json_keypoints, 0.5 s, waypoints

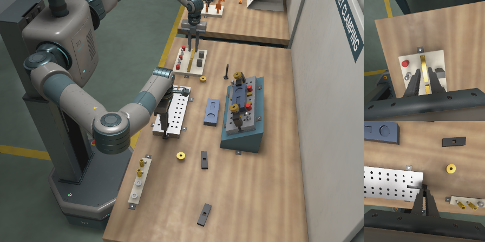R 495 -169 932, -1 0 -100, -4 -100 0, 9. L 521 458 905, 0 0 -100, 100 -1 0, 25. Base. Camera 720 -1077 1936, -11 68 -72, 98 17 1
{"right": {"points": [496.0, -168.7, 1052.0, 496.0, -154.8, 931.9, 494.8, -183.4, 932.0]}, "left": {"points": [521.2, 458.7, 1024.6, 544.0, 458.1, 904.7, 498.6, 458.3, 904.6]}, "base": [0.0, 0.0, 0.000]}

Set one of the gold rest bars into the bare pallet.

{"right": {"points": [494.9, -163.9, 1049.9, 494.7, -153.1, 930.0, 494.0, -173.3, 929.9]}, "left": {"points": [521.1, 458.7, 1024.8, 543.9, 458.0, 904.8, 498.5, 458.3, 904.8]}, "base": [0.3, -0.1, 0.000]}
